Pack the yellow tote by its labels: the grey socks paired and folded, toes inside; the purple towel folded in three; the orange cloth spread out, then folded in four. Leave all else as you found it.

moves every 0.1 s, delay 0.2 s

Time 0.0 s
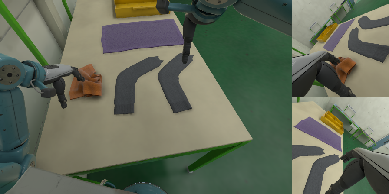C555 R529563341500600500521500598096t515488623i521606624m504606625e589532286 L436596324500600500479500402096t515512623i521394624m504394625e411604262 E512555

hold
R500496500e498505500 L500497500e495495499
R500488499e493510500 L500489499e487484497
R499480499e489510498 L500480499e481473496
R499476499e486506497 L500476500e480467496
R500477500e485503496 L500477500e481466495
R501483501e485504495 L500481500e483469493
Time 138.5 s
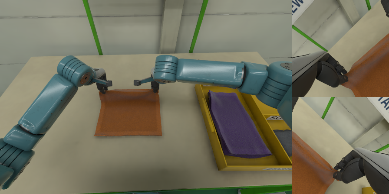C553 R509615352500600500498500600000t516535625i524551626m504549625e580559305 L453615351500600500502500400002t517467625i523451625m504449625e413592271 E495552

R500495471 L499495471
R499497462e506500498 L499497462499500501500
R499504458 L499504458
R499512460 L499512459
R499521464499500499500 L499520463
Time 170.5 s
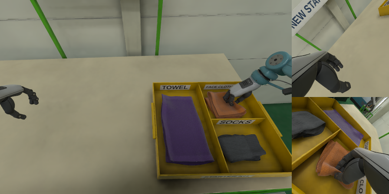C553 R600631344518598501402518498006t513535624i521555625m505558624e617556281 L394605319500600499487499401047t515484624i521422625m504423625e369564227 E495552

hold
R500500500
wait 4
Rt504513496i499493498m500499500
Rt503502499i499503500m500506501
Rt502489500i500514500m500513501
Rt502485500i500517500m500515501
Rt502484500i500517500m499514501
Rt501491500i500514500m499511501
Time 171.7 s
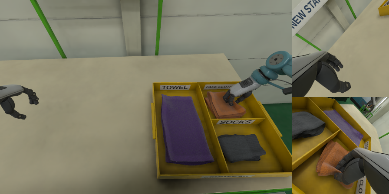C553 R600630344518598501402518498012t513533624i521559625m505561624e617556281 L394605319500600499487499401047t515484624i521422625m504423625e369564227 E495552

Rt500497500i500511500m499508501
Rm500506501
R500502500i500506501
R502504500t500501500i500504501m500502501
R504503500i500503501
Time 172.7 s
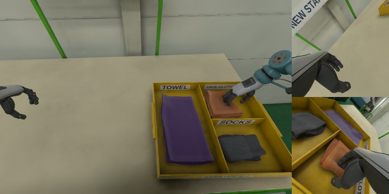C553 R602629344517598501402517498043t515520624i521578626m504578626e617556281 L394605319500600499487499401047t515484624i521422625m504423625e369564227 E495552

R499463499m500498499
R497460495i500498499
R496459488
R495460480i500499500
R494462473
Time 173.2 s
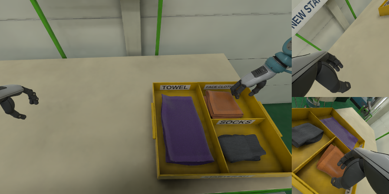C553 R603613343518598500402518498039t515520624i521574626m504574626e621550278 L394605319500600499487499401047t515484624i521422625m504423625e369564227 E495552

R494464469
R495469473
R496478480
R497488488
R498495495
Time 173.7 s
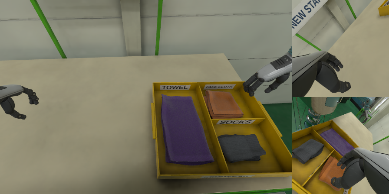C553 R600594330519598501402519498038t515520624i521573626m504574625e629542265 L394605319500600499487499401047t515484624i521422625m504423625e369564227 E495552

hold
hold
hold
hold
hold
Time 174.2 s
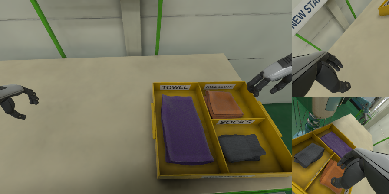C553 R599590327518598500402518498038t515520624i521573626m504574625e630541262 L394605319500600499487499401047t515484624i521422625m504423625e369564227 E495552

hold
hold
hold
hold
hold
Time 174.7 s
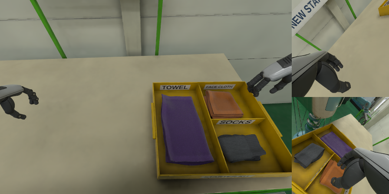C553 R599590327518598500402518498038t515520624i521573626m504574625e630541262 L394605319500600499487499401047t515484624i521422625m504423625e369564227 E495552

done
